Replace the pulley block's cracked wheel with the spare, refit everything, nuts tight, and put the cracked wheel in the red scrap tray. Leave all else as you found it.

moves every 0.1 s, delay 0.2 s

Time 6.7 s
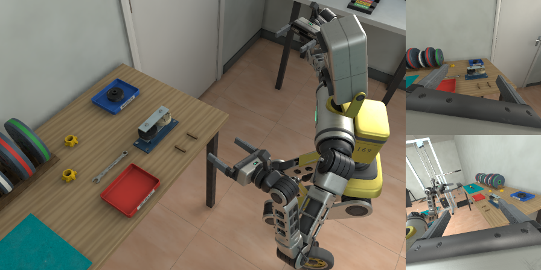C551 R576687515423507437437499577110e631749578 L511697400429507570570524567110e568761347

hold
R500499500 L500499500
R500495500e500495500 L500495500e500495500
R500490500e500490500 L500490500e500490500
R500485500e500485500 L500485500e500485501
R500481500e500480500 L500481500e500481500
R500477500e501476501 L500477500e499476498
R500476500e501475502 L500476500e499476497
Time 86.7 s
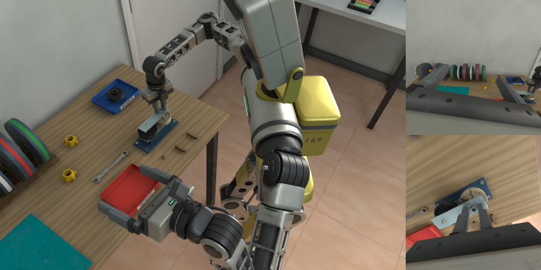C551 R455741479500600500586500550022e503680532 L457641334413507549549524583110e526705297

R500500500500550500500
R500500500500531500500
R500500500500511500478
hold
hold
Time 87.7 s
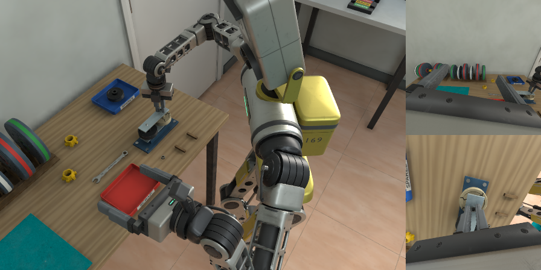C551 R455741479500600499600500499012e503681532 L457640334413507549549524583110e526705297

R499500500500447500500
R499500500500447500500
R499500500500446500500e498495500
R499500500500446501500
R499500500500447501500
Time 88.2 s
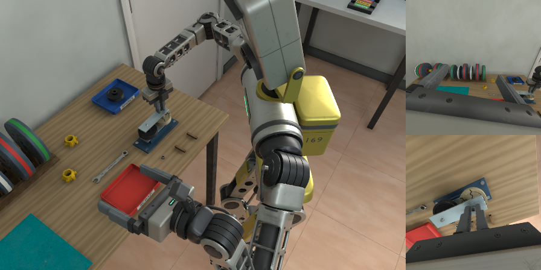C551 R455740479501600500555500584012e503679532 L458640334413507549549524583110e526705298

R499500500500447500500
R499500500500446500500
R499500500500446500500
R499500499500446500500
R499500499499447500500
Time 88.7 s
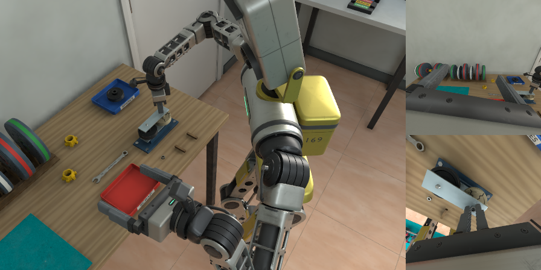C551 R455740479501600501458500591012e502678532 L458640334413507549549524583110e526705298

R499500499499447500500e500495501
R499500499499446501500
R499500499499446501500
R499500499500446500500
R499500499500446500500
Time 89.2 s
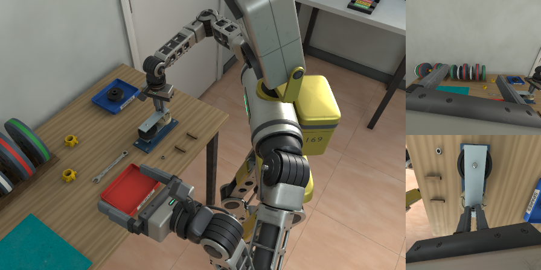C551 R455740479500600500401500513012e502677532 L458640334413507549549524583110e526705298

R499500499499447500500
R499500499499447500500
R500500499500446500500
R500499499500446500500e499494501
R500498499499446500500
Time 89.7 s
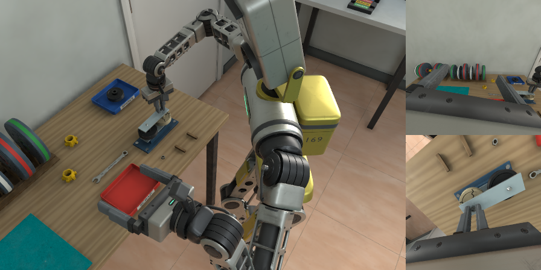C551 R455740479500600500437500422012e502676532 L457640334413507549549524583110e526705298

R500498500500450500500
R500499500500469500500
R500500500500489500500
hold
R500500500
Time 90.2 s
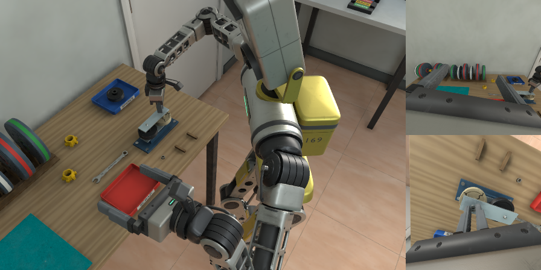C551 R455740479500600500500500400012e502675532 L457640334413507549549524583110e526705297

R500499500500501500500
R502493502500506500500
R505488506500514500500
R510492513500529500500
R515500520500543500500
R518507523500549500500
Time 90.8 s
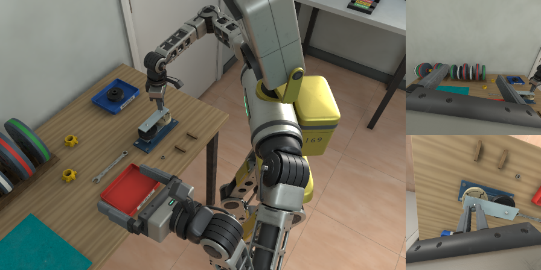C551 R457736482499600500477500403012e505673535 L457641334413507549549524583110e526705297

R519512523500551500500
R518517522500552500500
R518522522500551500500
R517528522500550500500
R516533521500547500500
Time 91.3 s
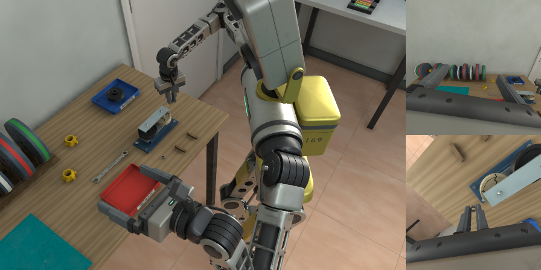C551 R467744494500600500407500463012e520672540 L457641334413507549549524583110e526705297

R512534516500535500500
R508531510500523500500
R504525505500513500500
R502519502500506500500
R501514501
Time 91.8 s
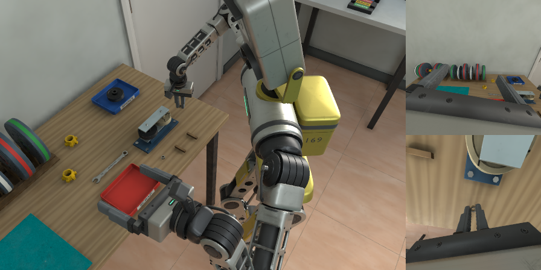C551 R473761502500600500402500521012e524674541 L457640334413507549549524583110e526705297

R500509500
R500505499
hold
R500501500
hold
R500500500
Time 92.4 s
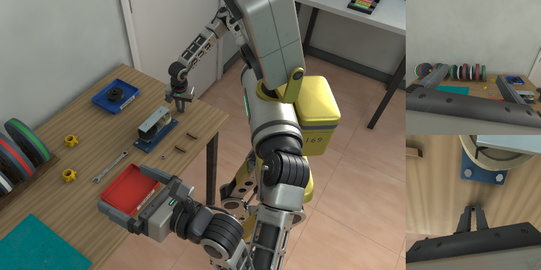C551 R473765502500600500403500522012e522675541 L457641334413507549549524583110e526705297

hold
hold
hold
R500500500500500500510
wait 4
R500493500
R500484499
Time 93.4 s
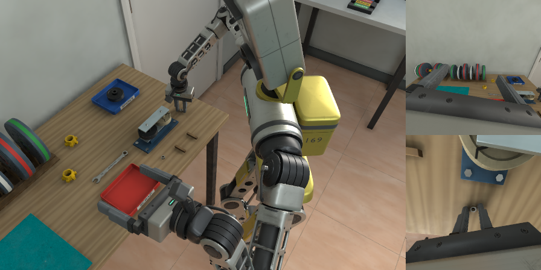C551 R473765502500600500402500522022e522675541 L457640334413507549549524583110e526705297

R497475496498501502503
R494468492495503503510
R487463483490505506500
R480461474485508509509
R475465468480510510500
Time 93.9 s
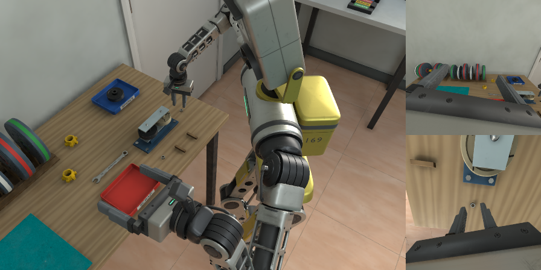C551 R470750498494600492404497526032e527670542 L457640334413507549549524583110e526705297

R473471465478511511509
R473477464477511511500
R473481464476510510508
R474487467477509508500
R477492471480508507500
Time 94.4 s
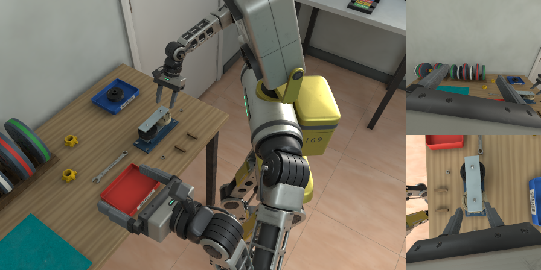C551 R455735479471586457412494547058e528669542 L457640334413507549549524583110e526705297

R483498478485505505500
R490504486490503503500
R495504494495502502500
R499502498498501501503
hold
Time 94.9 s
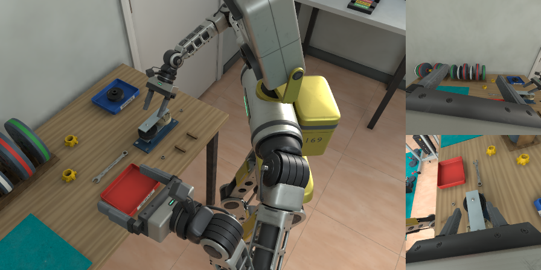C551 R447734468460570441417500556058e524672541 L457641334413507549549524583110e526705297

hold
hold
R500500501500499500503
R500500500500499500503
R500500500
hold
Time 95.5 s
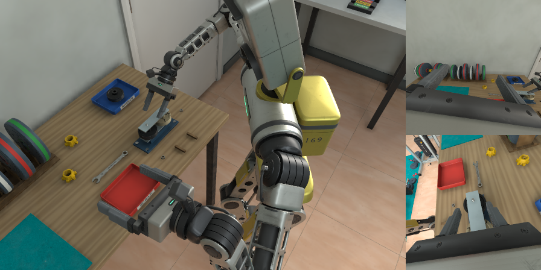C551 R447734468460569440417500556061e524672541 L457640334413507549549524583110e526705297

hold
R500506500
R501513501
R501516501
R500514500
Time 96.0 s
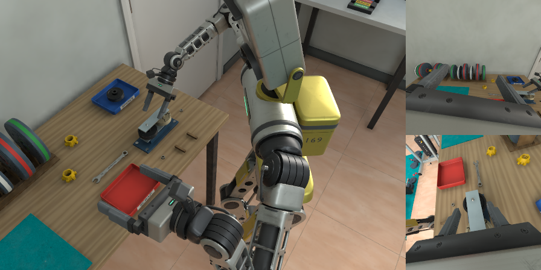C551 R448737468460569440417500556061e524673541 L457641334413507549549524583110e526705297

R500512500
R500511500
R500506500
hold
hold
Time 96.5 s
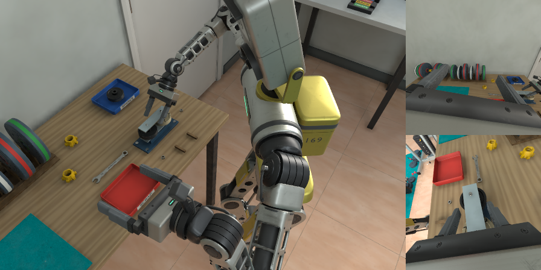C551 R448743468460569440417500556061e522675541 L457640334413507549549524583110e526705297

R500500500501501500460
R500500500501500500460
R500500500500500500460
R500500500500500500490
R500500500500500500490
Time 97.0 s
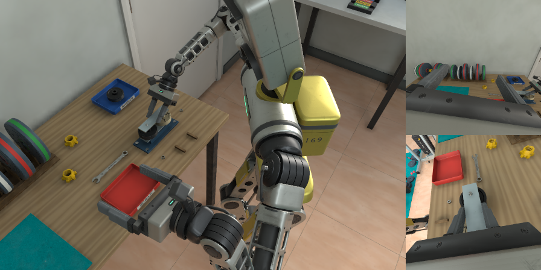C551 R448743469460570441417500556037e522675541 L457640334413507549549524583110e526705297

R500500500500500500490
hold
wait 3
R500491500
R502482499
R513482494
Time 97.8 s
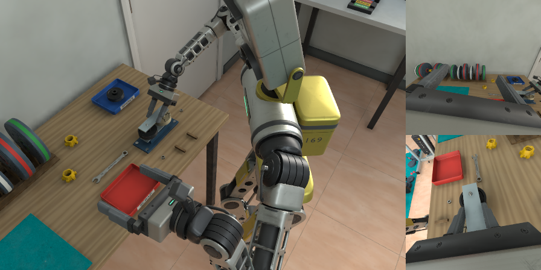C551 R448742469460570441417500556037e523675541 L457641334413507549549524583110e526705297

R526490489
R536506486
R540520484
R537525484
R533526486
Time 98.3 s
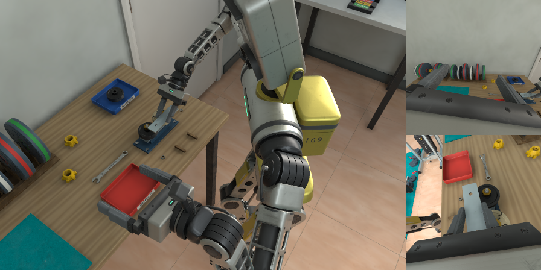C551 R462741463460570441417499556037e529671542 L457640334413507549549524583110e526705297

R529528488
R526530489
R520529491
R512522495
R505516498
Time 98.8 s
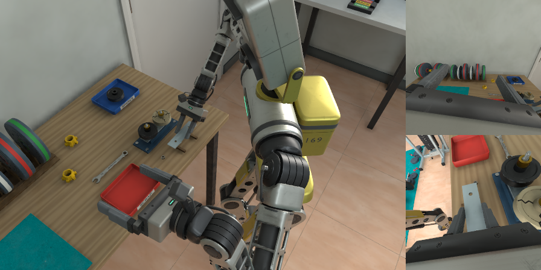C551 R477757456460570441417500556037e528678541 L457640334413507549549524583110e526705297

R502512500
R501507500
R500503501
hold
hold
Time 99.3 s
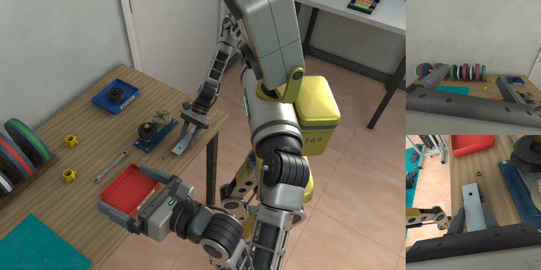C551 R479763456460570441417500556037e529683541 L457640334413507549549524583110e526705297

R500500500
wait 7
R500500500500500500517
hold
hold
hold
R500499500
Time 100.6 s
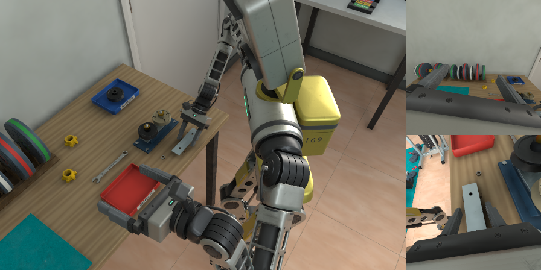C551 R479763456460570441417500556054e529683541 L457640334413507549549524583110e526705297

R500491500
R499481500
R496473503500502500500
R491467507500503500497
R483462515500506500500
R475461522500509500497
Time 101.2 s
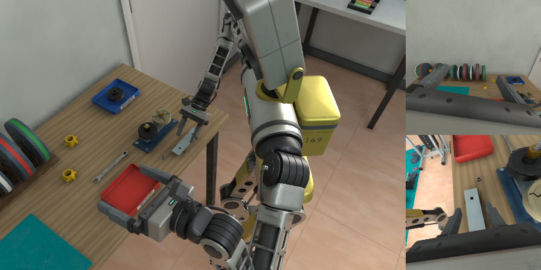C551 R478753457459570442418500557054e531675542 L457640334413507549549524583110e526705297

R468464527500510500500
R464470530499511500497
R464479530499512500500
R467488528500512500500
R477499520500508500500
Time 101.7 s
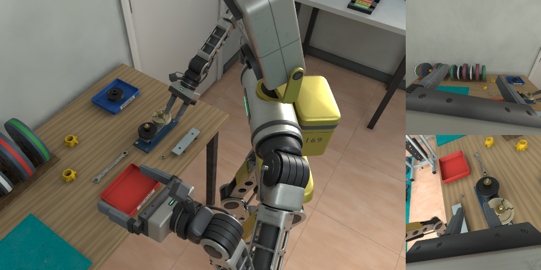C551 R462735470449570450430500571045e535663543 L457641334413507549549524583110e526705297

R487507511500504501500
R495507505500502501500
R499503501500501500500
hold
hold
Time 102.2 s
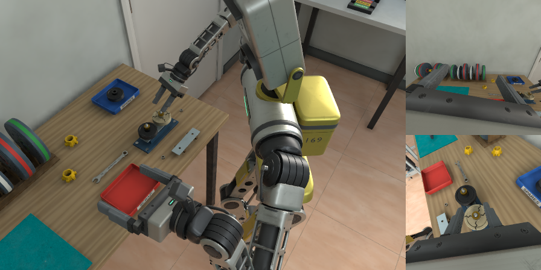C551 R453735478444569455437500578045e534665543 L457641334413507549549524583110e526705297

hold
R501506500
R501513500
R501515500
R501514500
